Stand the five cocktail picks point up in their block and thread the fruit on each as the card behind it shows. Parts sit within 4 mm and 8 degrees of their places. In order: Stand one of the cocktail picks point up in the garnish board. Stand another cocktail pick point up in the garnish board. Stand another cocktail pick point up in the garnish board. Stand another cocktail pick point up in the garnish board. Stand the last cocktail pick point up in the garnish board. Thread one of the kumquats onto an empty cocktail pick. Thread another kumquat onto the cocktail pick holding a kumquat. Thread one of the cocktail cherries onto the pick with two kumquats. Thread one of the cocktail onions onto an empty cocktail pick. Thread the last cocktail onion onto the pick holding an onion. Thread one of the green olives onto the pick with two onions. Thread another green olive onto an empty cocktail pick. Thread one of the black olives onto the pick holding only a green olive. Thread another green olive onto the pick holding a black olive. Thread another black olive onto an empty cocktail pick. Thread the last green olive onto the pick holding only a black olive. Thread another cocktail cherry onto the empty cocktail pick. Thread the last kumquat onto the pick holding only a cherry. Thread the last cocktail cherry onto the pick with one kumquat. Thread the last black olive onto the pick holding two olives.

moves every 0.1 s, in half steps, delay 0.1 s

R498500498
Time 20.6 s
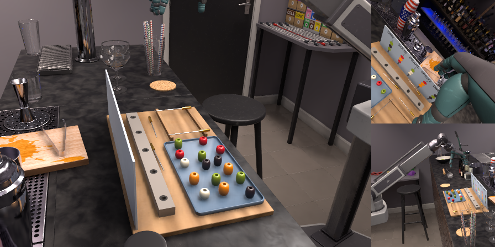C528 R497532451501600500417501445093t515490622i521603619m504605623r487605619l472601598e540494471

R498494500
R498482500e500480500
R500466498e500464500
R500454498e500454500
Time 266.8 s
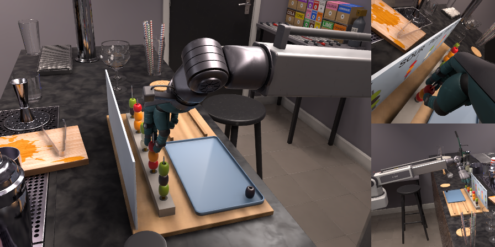C528 R486591400488599493454500589013t515532622i524561623m506560623r492528568l483531559e532544389

Rm500501499r500500501l500500501
Rt500499499i500501500r499500500
Ri500501500m500501500r500500499
Rt500497500i500504500m500503500
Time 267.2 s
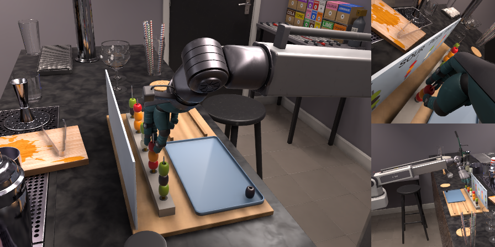C528 R486591400488599493454500589016t515530622i524562623m506561622r492528569l483531560e532544389

Rt500495500i500507500m500507500r500501502l500500502
Ri500506500r500501503l500501505
Rt500498500i500503500
Rr500501503l500500503
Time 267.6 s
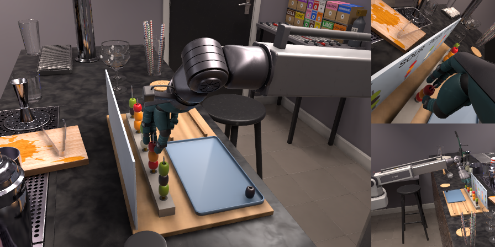C528 R486591400488599493454500589026t515526621i524568623m506567622r492529570l483531561e532544389

Rr500501503l500500505
Rr500501503l500500505
Rr500501503
Rr500501503
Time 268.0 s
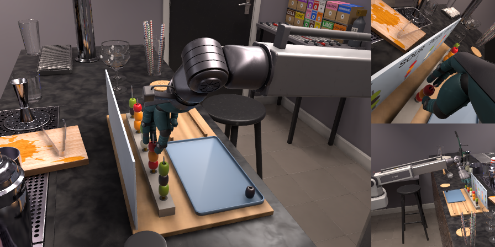C528 R486591400488599493454500589028t515526621i524568623m506569622r492531576l482531568e532544389

R500496500i500499500m500499500l500502503
R507478505t500502500l500501502
R520462508t501507499i499497500m500497500r500499497l500500499
R541468512500496500500t500499500i500501500m500501500r499500500l500500501
R561484511500492500500t500503500i500498500m500498500r500500499l500500501
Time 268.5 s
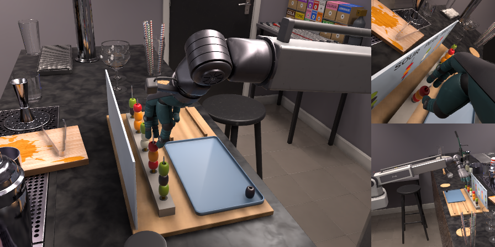C528 R488587401488599493454500589024t515528621i524567623m506567622r492531578l482532569e534540389

R577502495500484500500t500498501i500501500m500501500r500501501l500501502
R585516477500478500500
R589522466500474500500i500501500
R589524463500472498500t500499500
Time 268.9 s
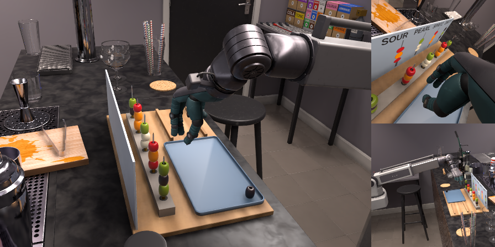C528 R506587399488599492442500582024t515528622i523567623m506567622r492532578l482532570e557541391

R589524463500472498500
R589524463500472500500
R587526465500472500500
R579530468500472498500
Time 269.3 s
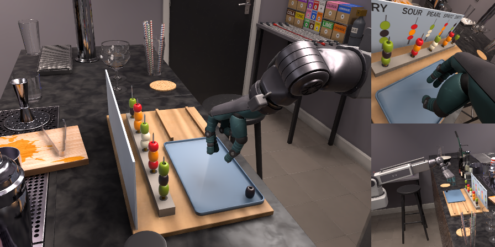C528 R523591392490599490428500570025t515528622i524567623m506568622r492532578l482532570e573545390

R558538475500476498500
R534544485500480498500
R513530493500488500500
R504512497
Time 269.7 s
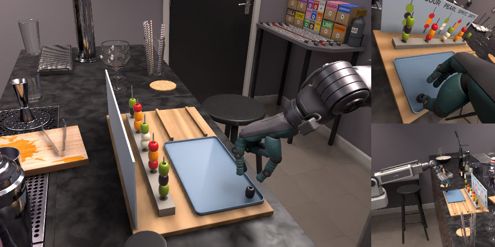C528 R536599387492599489417500556025t515528622i524567623m506568622r492532578l482532570e587552391

hold
R498500500
hold
hold
R496516501500500498500
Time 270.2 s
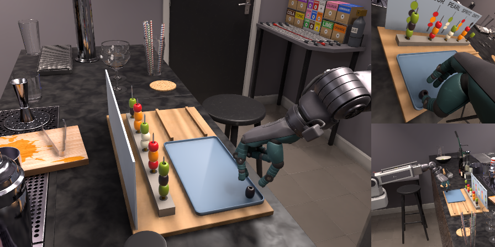C528 R537601386492599489416500554025t515528622i524567623m506568622r492532578l482532570e588553391

R496532503
R496538503
R498534500
R498520500
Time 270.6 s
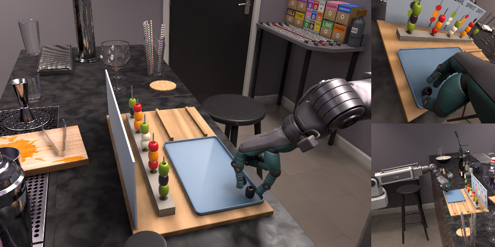C528 R537607387493599488416500554025t515528622i524567623m506568622r492532578l482532570e588557392

hold
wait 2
Rt500503500i500497500m500498500
Rt500505500i500495500m500496500
Ri500495500
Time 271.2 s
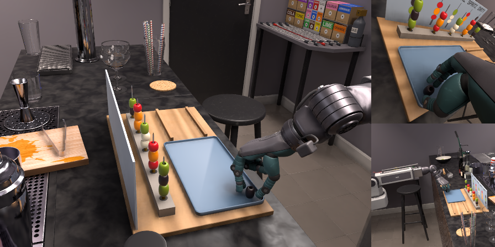C528 R537608387493599488416500554023t515529622i524566623m506567622r492532578l482532570e588559392

Rt500504500i500495499m500496500
Rt500504500i500495499m500496500
Rt500501500i500499500m500496500
Rt500499500i500502501m500496501
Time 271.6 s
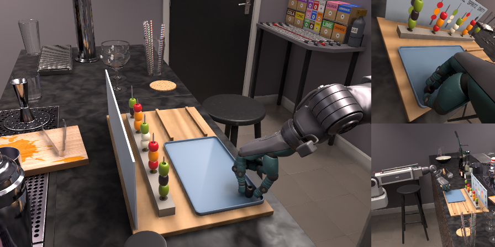C528 R537608387493599488416500554014t515532622i524561623m506562623r492532578l482532570e588559392

Rm500498500
Rt500506498i500499500m500499499r500499499l501500500
Rt501508498i500497499m500498498r500499496l501499497
R494486503l501499496
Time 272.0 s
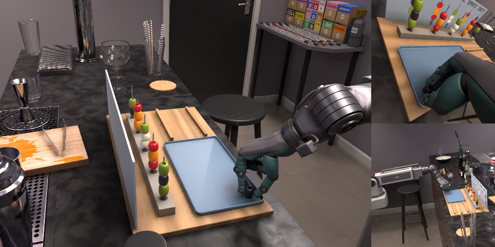C528 R537608387493599488416500554013t515533622i524563623m506559622r492531578l482532570e588559392

R490460510i499496499r500499496l501499496
R475448529m500499500r500499496l501499496
R455454553r500499496l501500497
R440466571t500503499r500499496
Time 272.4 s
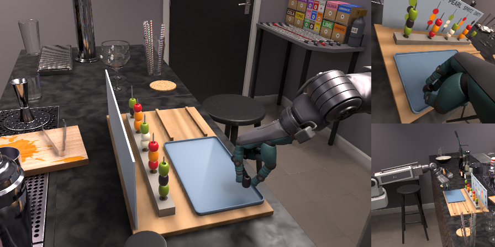C528 R533600391493599488416501554011t515535621i524563623m506558622r492530573l483531565e583552397

R434472580t500504499r500500496l501500499
R434476582
R436476580t501505499l501500499
R434476580t501506498i499495499r500500497
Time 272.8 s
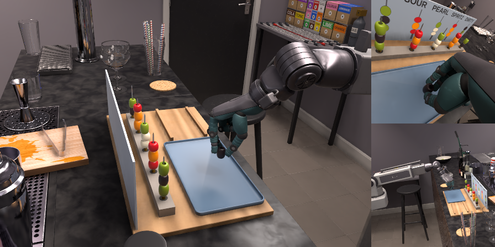C528 R520594408494599488416501554011t515535622i524563623m506558622r492530570l483531562e571547410

R434476580r500500496l501500499
R434476578
R434476580500500502500m500498499l501500499
R434476580m500499499
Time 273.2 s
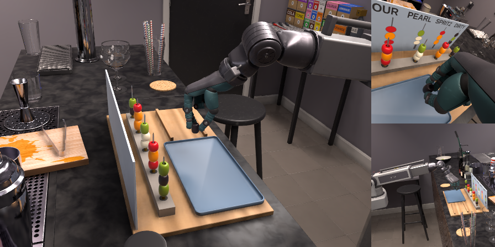C528 R506589425494599488416501554010t515536621i524563623m506559622r492530568l483531561e557542425

R434476580t501504499m500499500
R434478578t501505499
R434478578t501504499l500500501
R436476580i500496500r499500500l500500502
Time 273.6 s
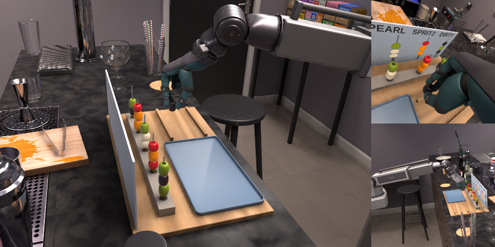C528 R492584442493599487416501554010t515535622i524562623m506558622r492530567l483531560e543538439

R436474580
R433476576
R430480571
R431488554t502506498i499495499m500499499
